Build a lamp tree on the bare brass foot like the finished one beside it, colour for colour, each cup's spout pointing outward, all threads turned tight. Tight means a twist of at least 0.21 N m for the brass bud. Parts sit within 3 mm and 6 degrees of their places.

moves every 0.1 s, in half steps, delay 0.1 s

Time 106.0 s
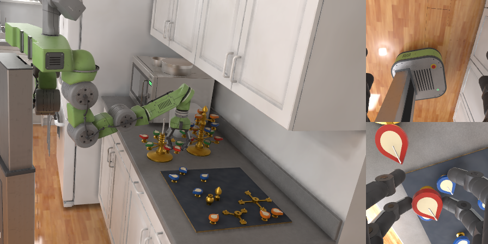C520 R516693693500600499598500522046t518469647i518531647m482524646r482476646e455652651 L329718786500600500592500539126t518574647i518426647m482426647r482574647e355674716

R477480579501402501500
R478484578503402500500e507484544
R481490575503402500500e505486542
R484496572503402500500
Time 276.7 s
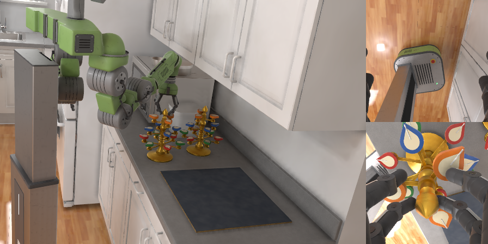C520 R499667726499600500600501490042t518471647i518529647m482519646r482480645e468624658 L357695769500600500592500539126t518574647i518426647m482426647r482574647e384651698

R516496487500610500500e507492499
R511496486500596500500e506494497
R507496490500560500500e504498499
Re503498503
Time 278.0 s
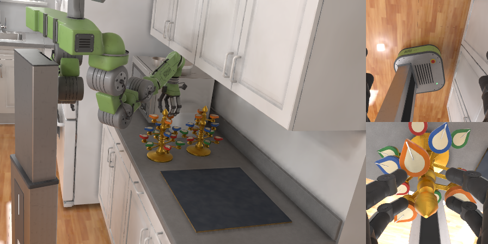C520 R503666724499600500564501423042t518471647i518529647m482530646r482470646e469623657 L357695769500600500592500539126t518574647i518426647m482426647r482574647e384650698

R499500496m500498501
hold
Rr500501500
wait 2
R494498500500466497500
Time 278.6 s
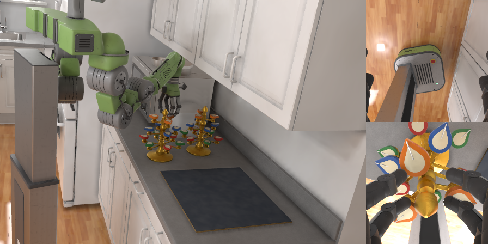C520 R502667724499600500564501423042t518471647i518529647m482528647r482472647e469623657 L357695768500600500592500539126t518574647i518426647m482426647r482574647e384650698

R489498503500428497500
R483498503501400499500
R483498500500388500500
R483498494500382500500
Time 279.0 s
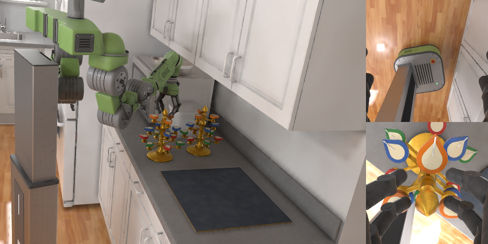C520 R500667725500600500597500477042t518471647i518529647m482528647r482472647e468626658 L357695769500600500592500539126t518574647i518426647m482426647r482574647e384650698

R485498493500382500500e494504497 Le500502500
R487500490500382500500e494500494
R489498489500382500500e496498493
R492500486500382500500e496500493 Le499502501
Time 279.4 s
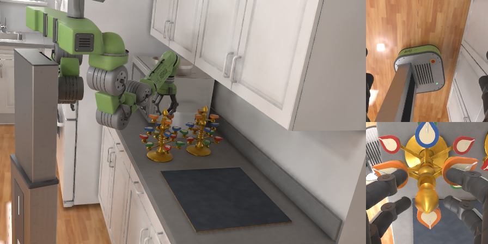C520 R497667724500600500582500558042t518471647i518529647m482528647r482472647e467627656 L357695768500600500592500539126t518574647i518426647m482426647r482574647e384650698

R494498486500382500500e497498491 Le499504501
R499500484500382500500e499498493 Le499506501
R500498486500382500500e501498496
R503498489500382500500e503500497
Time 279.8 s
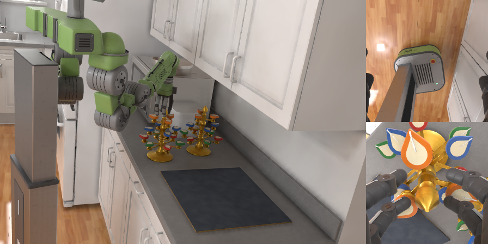C520 R496667722500600500521500598042t518471647i518529647m482528647r482472647e466627655 L357695768500600500592500539126t518574647i518426647m482426647r482574647e384651699

R504498490500382500500e503500500
R506500492500382500500e504500501
R506498492499382499500e504500501
R506498494499382499500e503498503
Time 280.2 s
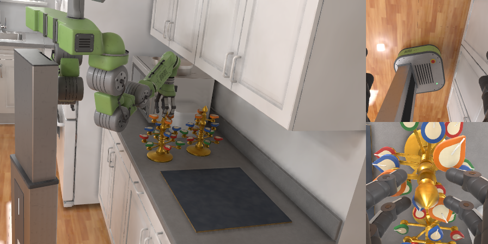C520 R498667720500600500432500573042t518471647i518529647m482528647r482472647e466628654 L357695769500600500592500539126t518574647i518426647m482426647r482574647e383651699

R506498497500382500500e504498504
R504500499500382500500e504498504
R504498499500382500500e504500504
R503498500500380500500e503500506
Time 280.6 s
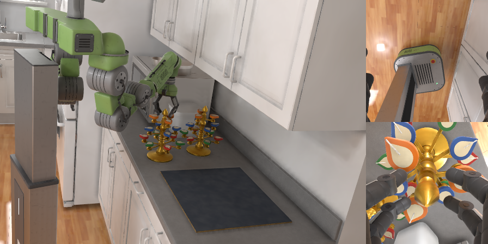C520 R499667720500600499400500497042t518471647i518529647m482528647r482472647e467627654 L357695769500600500592500539126t518574647i518426647m482426647r482574647e383651699

R500498500501382499500e501500504
R499498499501390499500e500498503
R499498499500406500500
R499498499500442500500
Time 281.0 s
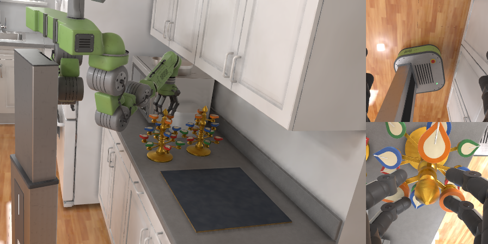C520 R499666721500600499431500428042t518471647i518529647m482528647r482472647e467628655 L357695768500600500592500539126t518574647i518426647m482426647r482574647e383651699

hold
hold
R499500496
Rt500511500i500491500m500490500r500508500
Rt500522497i500485497m500485497r500515497
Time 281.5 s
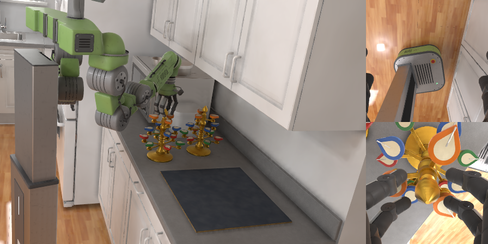C520 R499667721500600499438500422041t518471647i518528647m482528647r482472647e467628655 L357695769500600500592500539126t518574647i518426647m482426647r482574647e383651699

Rt500522496i500485497m500485497r500515497
Rt500520495i500485496m500485496r500514496
Rt500515496i500487497m500487497r500513497
Rt500519493i500488497m500487496r500512497
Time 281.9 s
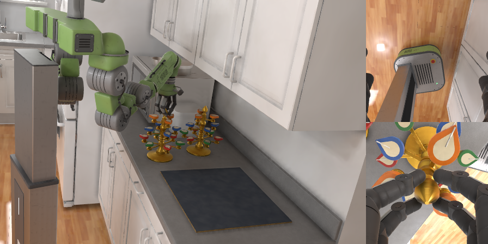C520 R499667721500600499438500422000t519495644i518511644m482511644r482488644e467628655 L357695769500600500592500539126t518574647i518426647m482426647r482574647e383651699

Rt499520491i500489497m500486495r500512497
Rr500513496
Rt499507495m500489495r500512496
Rt499502497m500490496r500509496
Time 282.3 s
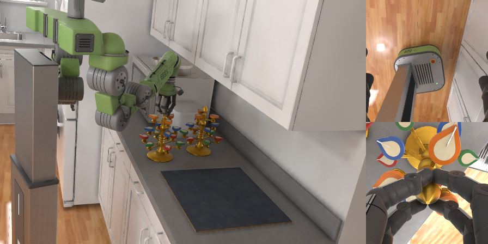C520 R499667721500600500438500422000t520501644i518512645m482508644r482493644e467628655 L357695769500600500592500539126t518574647i518426647m482426647r482574647e383651699

Rt499500498m501491496r501508496
hold
hold
Rt497505496
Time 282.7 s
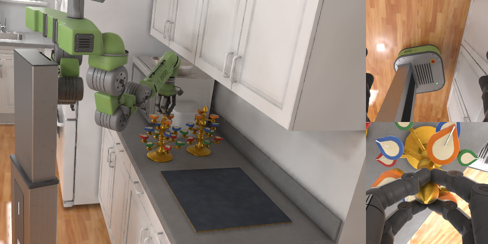C520 R499667721500600500438500422000t520498644i518509645m482507644r482493644e467628655 L357695768500600500592500539126t518574647i518426647m482426647r482574647e383651699

Rt496508493
R500500497500518500500t496509492
R500502497501552501500t495511492
R500502497503584500500t495513493
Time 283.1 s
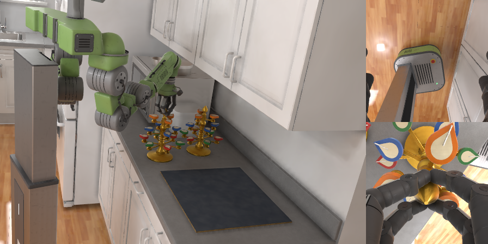C520 R499667721500600500426500433000t519498642i518509644m482507644r482494644e467627655 L357695768500600500592500539126t518574647i518426647m482426647r482574647e383651699

R500502497501602499500t495514494r500507497
R500502497500612500500e500492500
R500502497499616501500e500496503
R500502497499616501500e501502504
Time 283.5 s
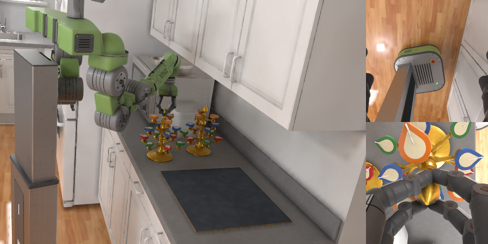C520 R499667721500600501400500504000t518500643i518511645m482508644r482493644e467625654 L357695768500600500592500539126t518574647i518426647m482426647r482574647e383652699

R500502497500616500500t500501497e500502503
R499502499500618500500t500501496e500504503
R500502497500616500500e499498501
R500502494500616500500t498505496e501502501
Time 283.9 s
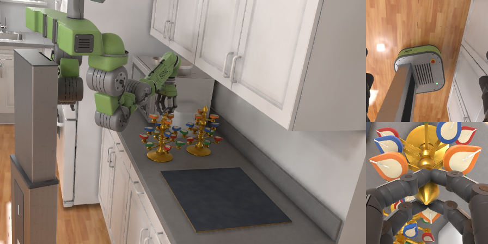C520 R499667721500600500429500570000t520497642i518509644m482507644r482494644e467625654 L357695769500600500592500539126t518574647i518426647m482426647r482574647e383652699

R500500494500616500500t497508496i500489495e501498501
R500500494500616500500t496511497i500485493e503500503
R500500494500618500500e503502503
R499500496501618501500e503502503
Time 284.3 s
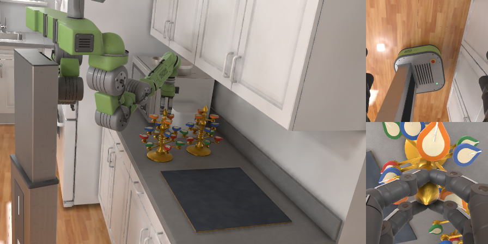C520 R499667721501600499514501599000t519498644i518509645m482508644r482494644e467625654 L357695769500600500592500539126t518574647i518426647m482426647r482574647e384651699

R500502497501616501500m500491496e503502503
R500502497500616500500e500500500
R499502496500618500500e501502501
R500502497500618500500e501502501
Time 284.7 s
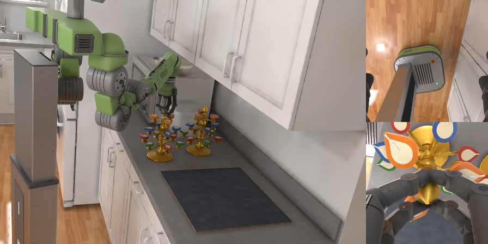C520 R499667721500600500583500556000t519497644i518508645m482508644r482496643e467625654 L357695768500600500592500539126t518574647i518426647m482426647r482574647e383651699

R500502497500616500500e501502501
R500502497499612499500e501500501
R500500497499606499500t497513494r500501499
R500500497500580500500t497514493i500488494r500499500e499494499
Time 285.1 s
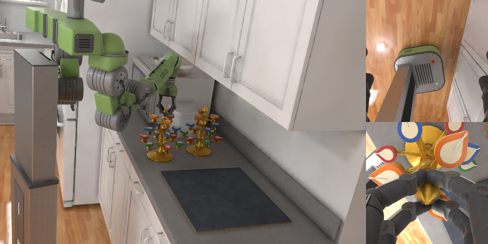C520 R499667721500600500598500480000t519495645i518506644m482510645r482499642e467624654 L357695768500600500592500539126t518574647i518426647m482426647r482574647e383651699

R500500497500540500500i499489494r501497500 Le501496499
Rt497516492i499490495r501495501
Ri499491495r501493502
hold
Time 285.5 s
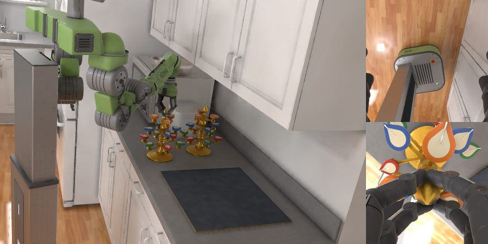C520 R499667721500600501594501465000t518494646i518505644m482511645r482500642e467625653 L357695768500600500592500539126t518574647i518426647m482426647r482574647e384651699

R500500497497490500500
R500500497497468500500e501508504
R500500497500450500500
R500500497500442500500
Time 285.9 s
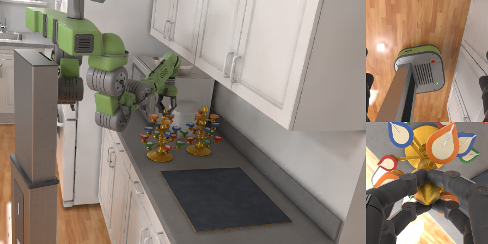C520 R499667721500600500599500485000t519496645i518507645m482509645r482497643e467626654 L357695768500600500592500539126t518574647i518426647m482426647r482574647e383651699

R500500497499454501500t497514493r500497501
R499500496497476500500t496512494r500501500
Rt496510494m500493496r500503499
R497500497500500500500t497511493m500494497r499504499
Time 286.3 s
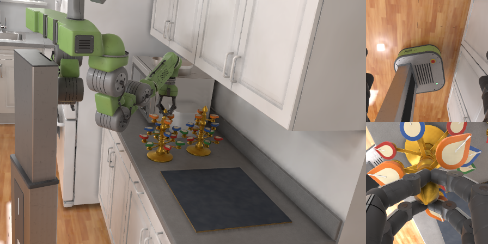C520 R499667721500600499600500507000t518499644i518510645m482506644r482494643e467626655 L357695769500600500592500539126t518574647i518426647m482426647r482574647e383651699

Rr499505498
Rt500483502i500512501m500510500r500490500
Rt500486499m500508498r500492498
Rt499488498i500512502m500508499
Rt498485499i500513501m500510499r500492498
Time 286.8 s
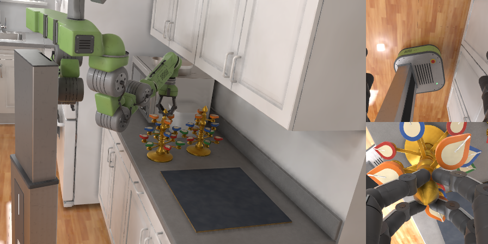C520 R499667721499600499600501506008t519492643i518516645m482511643r482489642e467626655 L357695769500600500592500539126t518574647i518426647m482426647r482574647e383651699

Rt499481502i500511501m500513502r500489501
Rt500485504i500508500m500516503r500484504
hold
Rm500506502r500492503
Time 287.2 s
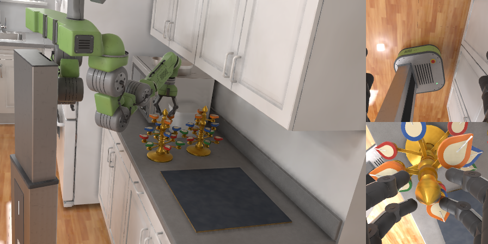C520 R498667721500600499600501506044t518471645i518530647m482527645r482475643e467627655 L357695768500600500592500539126t518574647i518426647m482426647r482574647e383651699

Rr500496502
Rt500499501m500501501
Rr500499501
hold
hold
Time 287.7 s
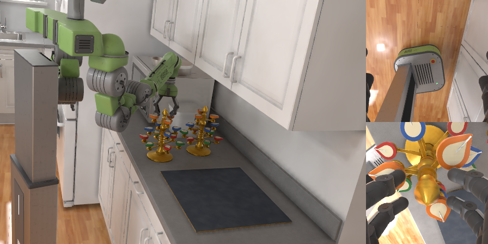C520 R499667721499600499600501506046t518469647i518531647m482531646r482469646e467627655 L357695769500600500592500539126t518574647i518426647m482426647r482574647e383651699

R501476496
R500452494503500500500
R496436487511504500500e496476482
R492440477523508500500
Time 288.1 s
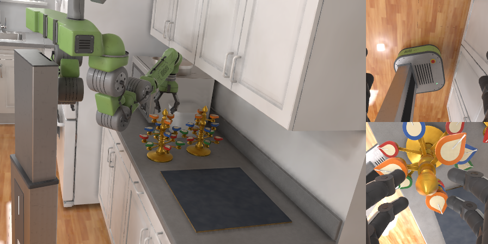C520 R498659721499600503600500505046t518469647i518531647m482531646r482469646e467622653 L357695769500600500592500539126t518574647i518426647m482426647r482574647e383651699

R486458466534512500500
R481478455542516500500
R477492445547520499500
R475496440545522498500
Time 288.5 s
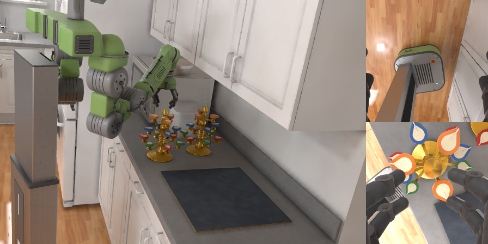C520 R496653715501596527600500496046t518469647i518531647m482531646r482469646e464630642 L357695768500600500592500539126t518574647i518426647m482426647r482574647e383651699

R472498440544522496500
R471500442542522495500
R471500439544524493500
R470500437544526491500
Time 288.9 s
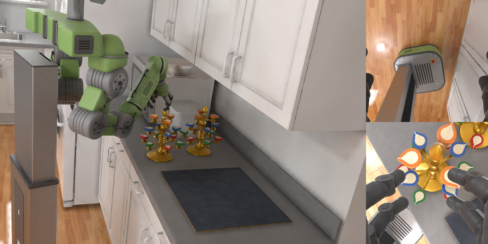C520 R490652704512582555598500480046t518469647i518531647m482531646r482469646e454650623 L357695768500600500592500539126t518574647i518426647m482426647r482574647e383651699

R468498433544526488500
R468494436544524485500
R472486443538520485500
R479478456530516488500
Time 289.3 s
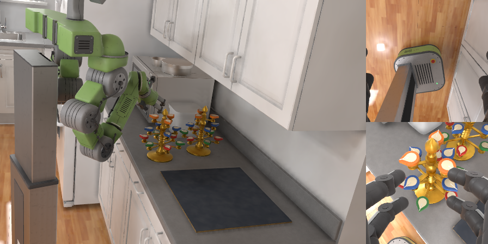C520 R484650690532557576592500461046t518469647i518531647m482531646r482469646e437668594 L357694768500600500592500539126t518574647i518426647m482426647r482574647e383651699

R489482474517510492500
R497494491
hold
hold
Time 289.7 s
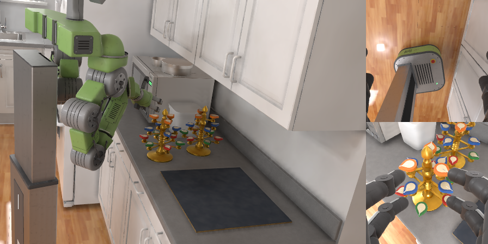C520 R482648687538549578590500457046t518469647i518531647m482531646r482469646e435669587 L357694768500600500592500539126t518574647i518426647m482426647r482574647e383651699

hold
hold
hold
hold
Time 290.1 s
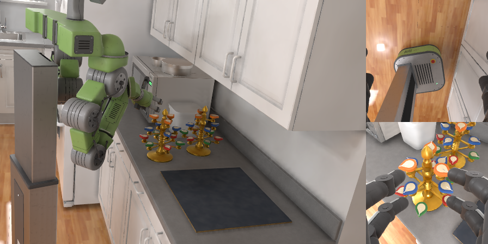C520 R482648687538550578590500457046t518469647i518531647m482531646r482469646e435669587 L357695768500600500592500539126t518574647i518426647m482426647r482574647e383651699

R501502499
hold
hold
hold
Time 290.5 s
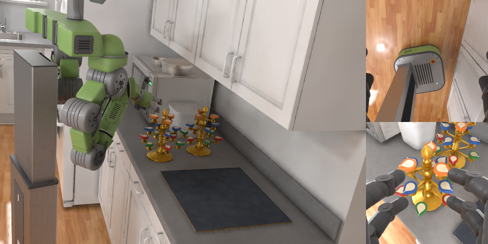C520 R482648687538550578590500457046t518469647i518531647m482531646r482469646e435669587 L357695768500600500592500539126t518574647i518426647m482426647r482574647e383651699

hold
hold
hold
hold
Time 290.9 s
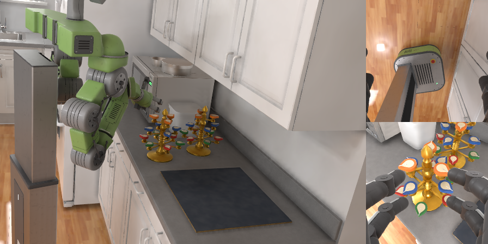C520 R482648687538550578590500457046t518469647i518531647m482531646r482469646e435669587 L357695768500600500592500539126t518574647i518426647m482426647r482574647e383651699

hold
hold
hold
hold
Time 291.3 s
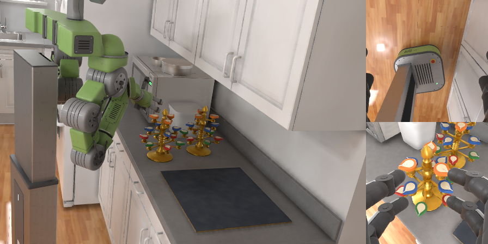C520 R482648687538550578590500457046t518469647i518531647m482531646r482469646e435669587 L357695768500600500592500539126t518574647i518426647m482426647r482574647e383651699

done
